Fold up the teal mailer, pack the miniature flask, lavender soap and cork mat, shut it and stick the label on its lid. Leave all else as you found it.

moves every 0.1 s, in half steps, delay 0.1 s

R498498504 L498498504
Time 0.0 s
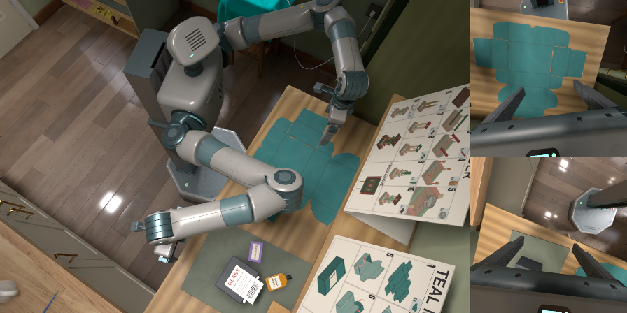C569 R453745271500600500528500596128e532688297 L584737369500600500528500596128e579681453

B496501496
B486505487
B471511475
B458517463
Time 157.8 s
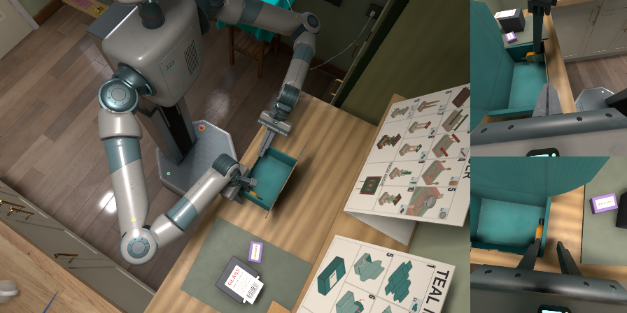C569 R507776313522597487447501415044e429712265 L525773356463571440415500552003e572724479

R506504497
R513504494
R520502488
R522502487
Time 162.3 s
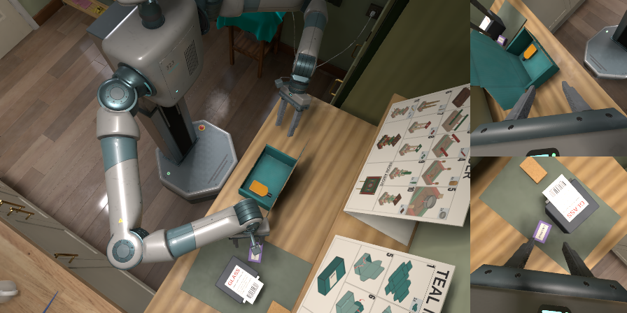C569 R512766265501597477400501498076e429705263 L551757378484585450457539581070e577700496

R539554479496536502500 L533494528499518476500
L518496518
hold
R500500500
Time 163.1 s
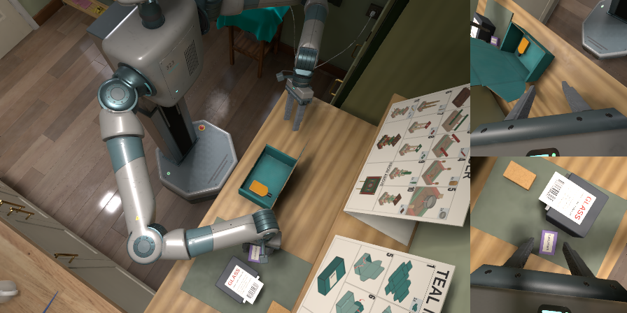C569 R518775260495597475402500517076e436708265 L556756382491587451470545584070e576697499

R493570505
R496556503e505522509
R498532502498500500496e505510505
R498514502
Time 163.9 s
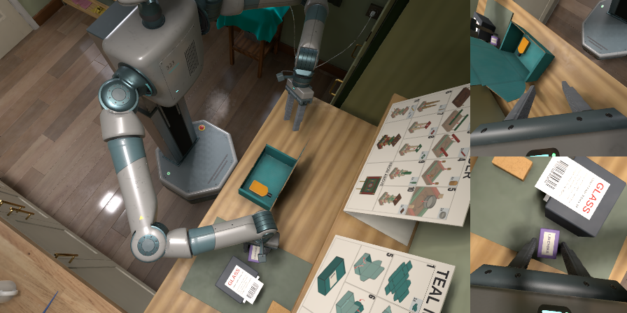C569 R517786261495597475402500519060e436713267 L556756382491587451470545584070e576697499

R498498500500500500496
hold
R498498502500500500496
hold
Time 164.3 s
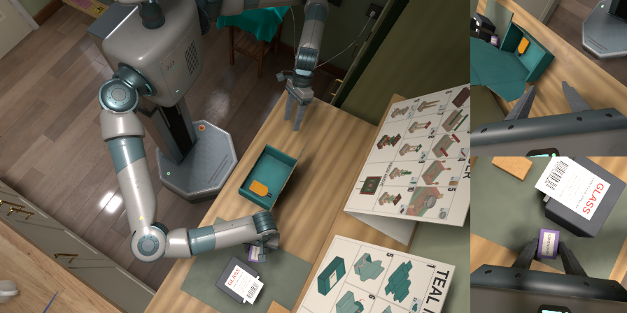C569 R517786261495597475402500519057e436713266 L556756382491587451470545584070e576697499

R498498502500500500496
hold
R500498502500500500496
hold
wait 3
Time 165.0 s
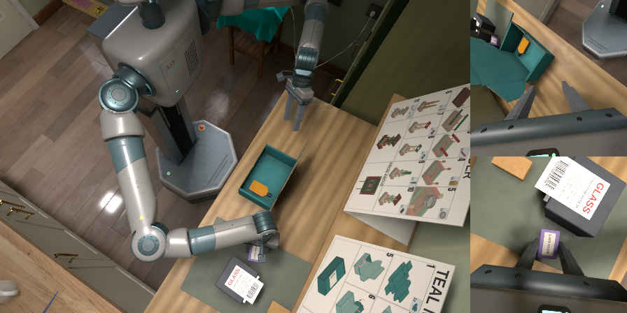C569 R517786261495597475402499519049e437713267 L556756382491587451470545584070e576697499

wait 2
R482460512504492497500
R468420528509482493500
R454388549513472490500
R449384570518462488500
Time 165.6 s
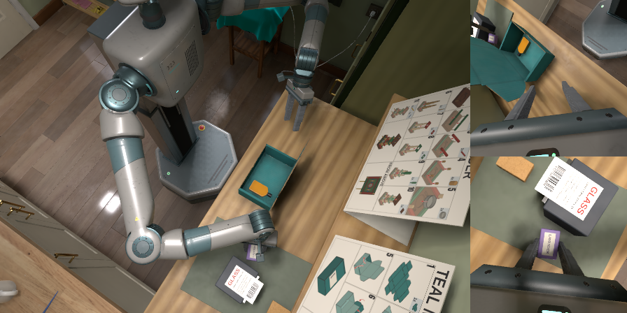C569 R515780263498597477401501514049e434711265 L556756382491587451470544584070e576697499

R455392589518458488500
R465404607516452488500
R483420623513450490500
R498436635509448489500e504482497
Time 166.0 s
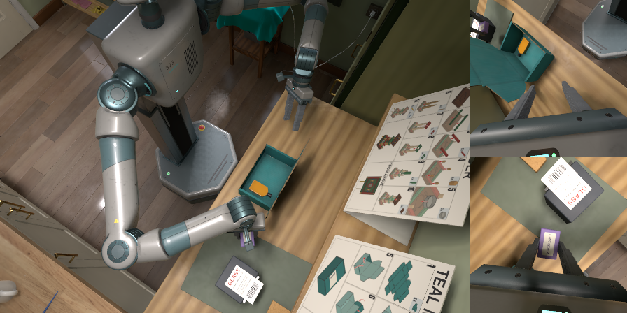C569 R508762279511599487401509488049e421703261 L556756382491587451470545584070e576697499

R515452643505448491500
R529468647501448490500
R541484648499450492500
R549496645497450494500
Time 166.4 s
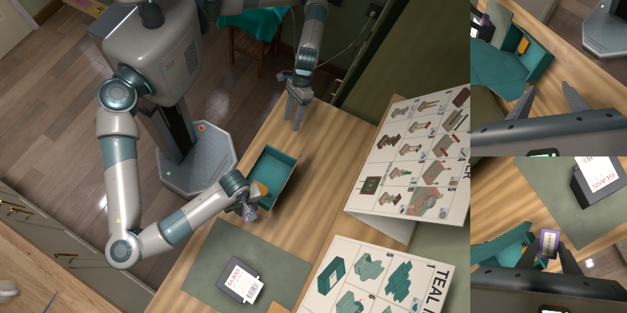C569 R512756301519598492409514462049e428703262 L556756382491587451470544584070e576697499

R557506642493452495500
R564516637488452497500e633524546
R571524631486452498500e638524555
R576530624484452500500e641518565
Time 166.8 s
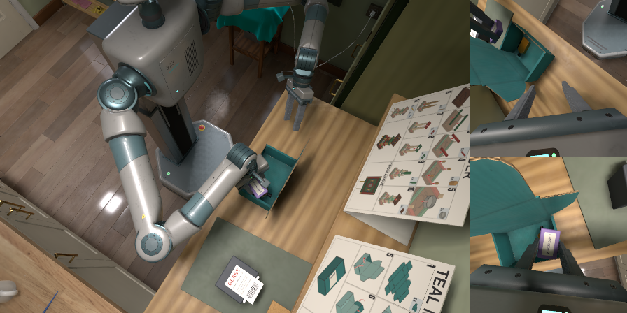C569 R522758322522597492422513438049e448707268 L556756382491587451470544584070e576697499

R577536614483452504500
R574542602481454506500
R563560580483460506500
R547580558485470504500
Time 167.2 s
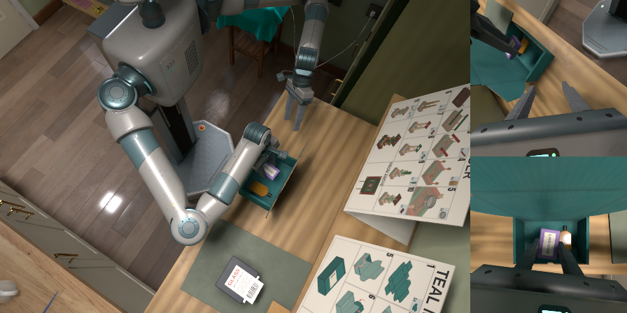C569 R534765339521597488440504420049e469710280 L556756382491587451470545584070e576697499

R528608534492482501500
R512622516
R502608504
R496578500
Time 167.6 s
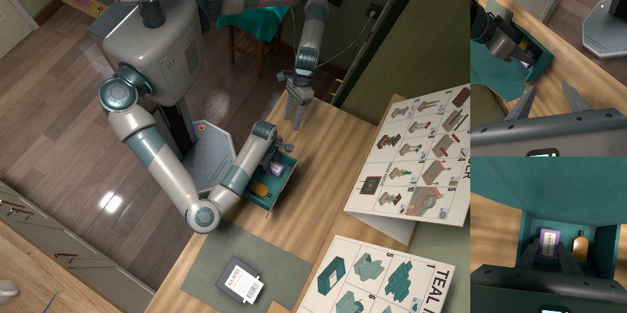C569 R538780344521597486447500415049e472717285 L556756382491587451470545584070e576697499

R496542498
hold
hold
hold
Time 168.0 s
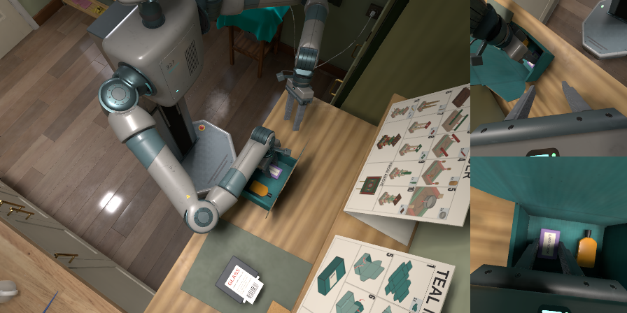C569 R538787343522597486447500415049e470722286 L556756382491587451470545584070e576697499

hold
R498500500500500500513
hold
hold
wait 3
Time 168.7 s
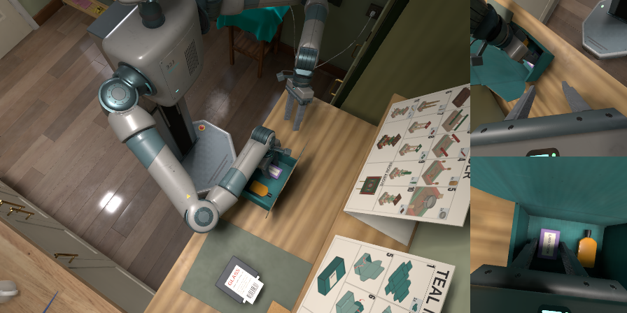C569 R538788343522597486447500415062e470722286 L556756382491587451470545584070e576697499

R496490500
R496454502e511470493
R494412499
R489384493
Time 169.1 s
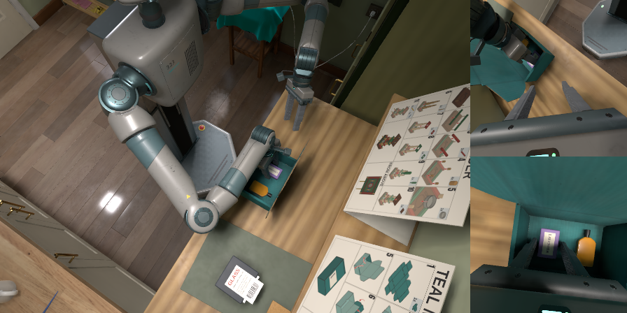C569 R538783343522597486447500415062e471719285 L556756382491587451470545584070e576697499

R480378479
R463396455
R448420431
R433448407498500500500
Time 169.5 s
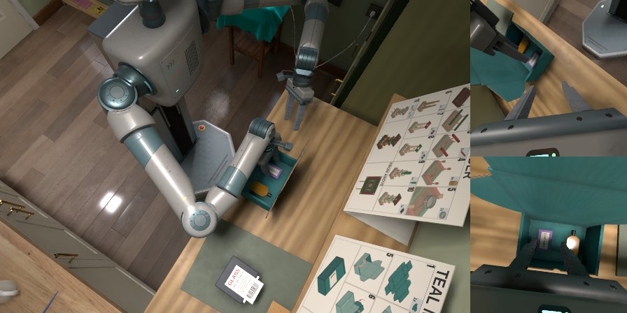C569 R535767340522597486447500415062e471711282 L556756383491587451470545584070e576697499

R428466393498500498503
R424482382497500496500e370472428
R424488378497500494500e357472432
R424492376495500493500e352470440
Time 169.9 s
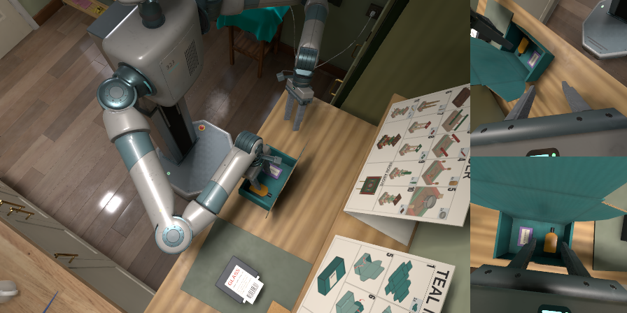C569 R523762320524596485447500415065e449705268 L556756382491587451470545584070e576697499

R426494376495500493500
R433494375493500491500
R439494372493500491505
R447494369491500489500
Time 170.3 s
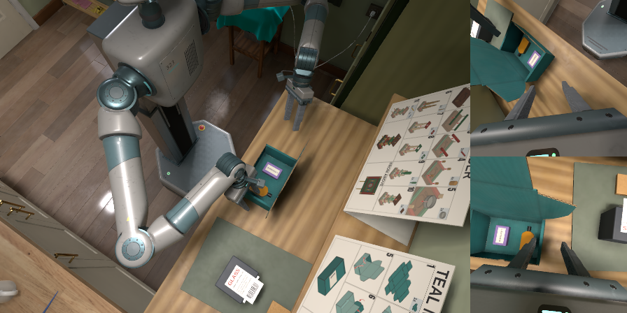C569 R512761301528594483447500415065e425701261 L556756382491587451470545584070e576697499

R460492364492500487508
R482492367490500485500
R506492370490500485510e426476497
R539492376490500485500e466484498
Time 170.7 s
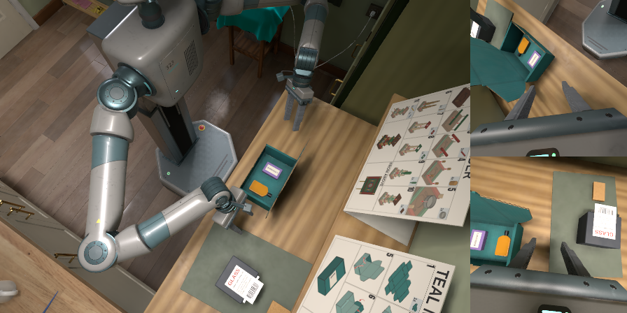C569 R508760279535591478447500415075e406697260 L556756382491587451470545584070e576697499

R565492381490500485503
R584496387490500485500
R596500393490500485500
R599508397490500485500
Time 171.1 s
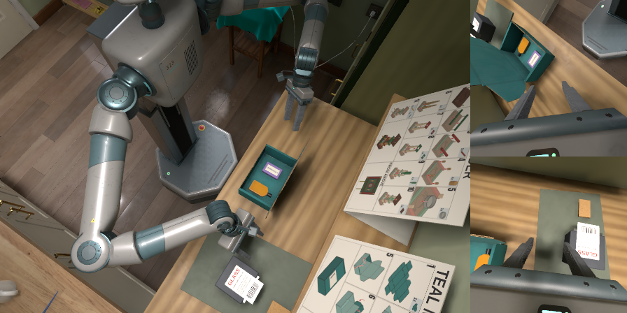C569 R517759263541587475447500415078e406696260 L556756382491587451470545584070e576697499

R599514401492500485500
R587522398493500489500
R574528390495500491503e562516505
R557536382
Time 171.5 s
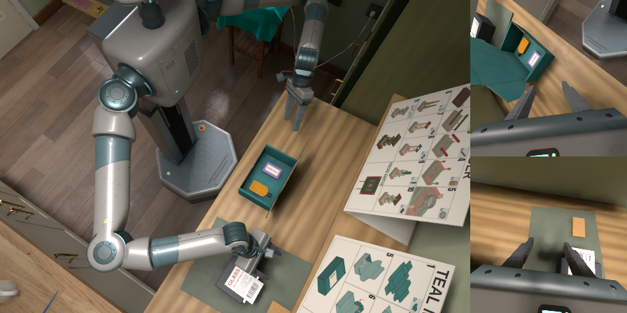C569 R532762246547584471448500415078e414700260 L556756382491587451470544584070e576697499

R545542379
R531548375
R517552375
R505554374
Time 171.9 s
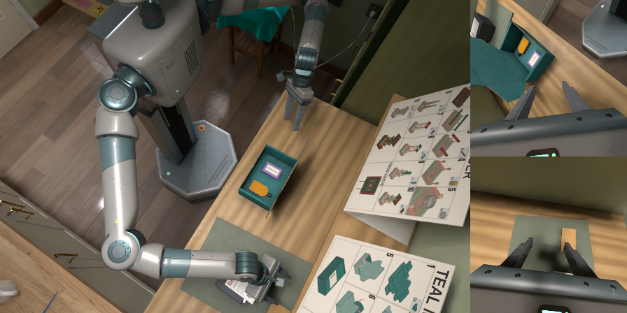C569 R539770224548583471448501415081e424703262 L556756382491587451470545584070e576697499

R494552380
R492538414
R494520453
R498506486
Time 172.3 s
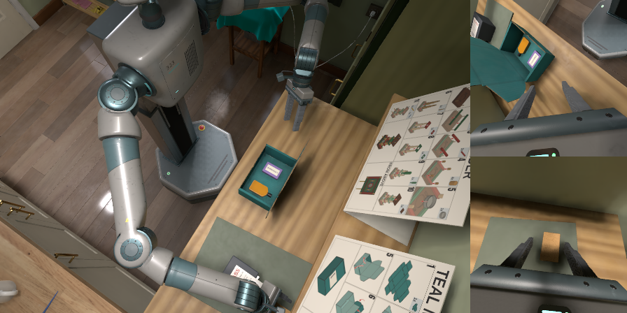C569 R538777208548583471448501415081e428705263 L556756382491587451470544584070e576697499

hold
hold
hold
hold
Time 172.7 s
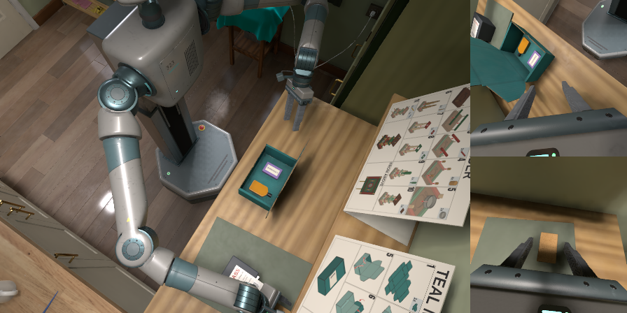C569 R538778207548582470447500415081e429706263 L556756382491587451470545584070e576697499

hold
R500498504
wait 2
R496516503
R491534505498502500496
R489544505
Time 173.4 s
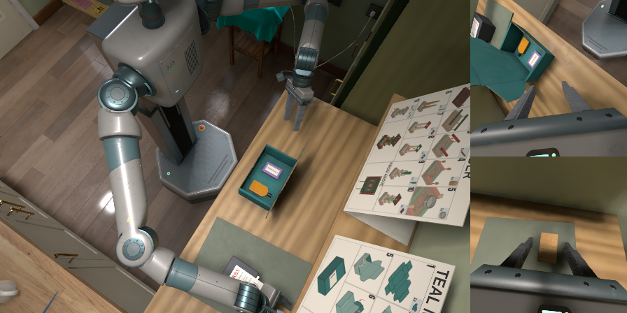C569 R539778207548582470447500415081e430706263 L556756382491587451470545584070e576697499

R494540503500500500496
R496526503
R498512502500500500500
hold
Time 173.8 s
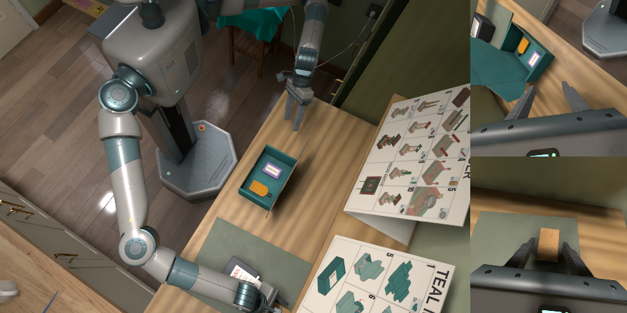C569 R537785208548582470447500415073e430709264 L556756382491587451470544584070e576697499

R498498502498500500496
R500498504
R500498504500500500496
hold
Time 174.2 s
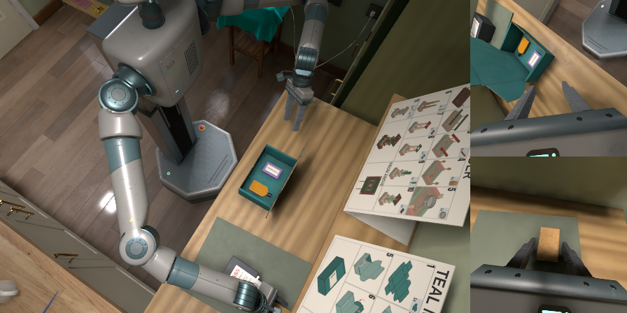C569 R537785208548582470447500415069e430710264 L556756382491587451470545584070e576697499

R500498502500500500496
hold
R498496502500500498496
hold
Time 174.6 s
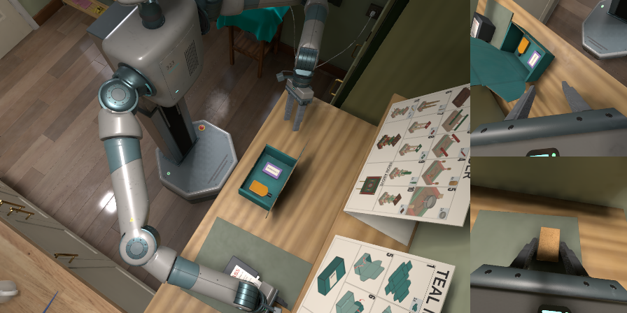C569 R538786208548582470447500415061e430710264 L556756382491587451470544584070e576697499

R498498502500500500496
hold
R500498504500500500496
hold
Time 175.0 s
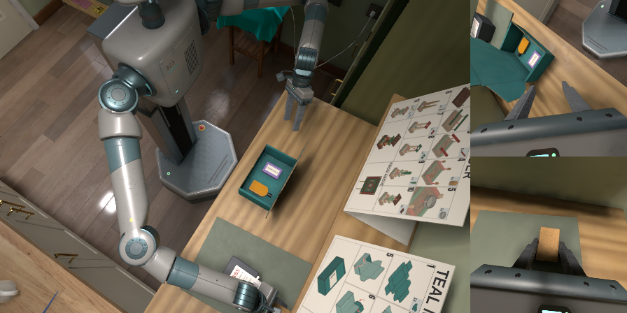C569 R537786208549582470447500415054e430710264 L556756382491587451470545584070e576697499

hold
R498498502
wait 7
R509470527
R520446555
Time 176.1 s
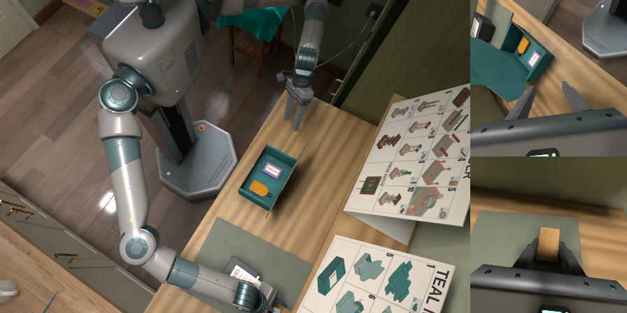C569 R537786208549582470447500415054e430710264 L556756382491587451470545584070e576697499

R531428590
R535428613
R531434627e503476494
R523440630
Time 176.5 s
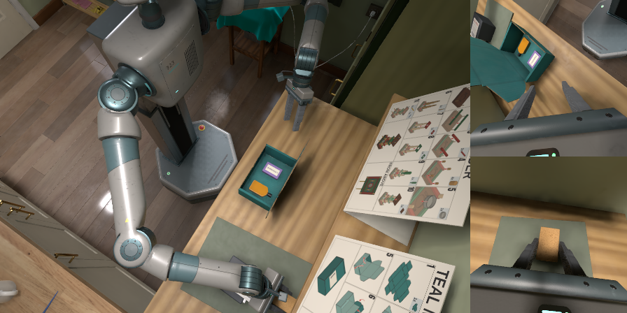C569 R542776221549582470447500415054e428707263 L556756382491587451470544584070e576697499

R501442627
R477444624
R449446619
R428448610
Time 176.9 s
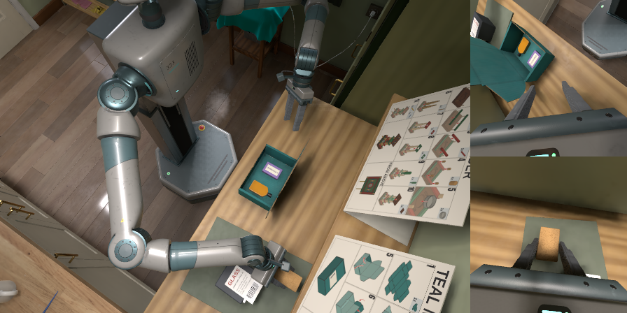C569 R542766243549582469447500415054e423703261 L556756382491587451470544584070e576697499

R409458602
R396468594e420478492
R386480589
R383488589
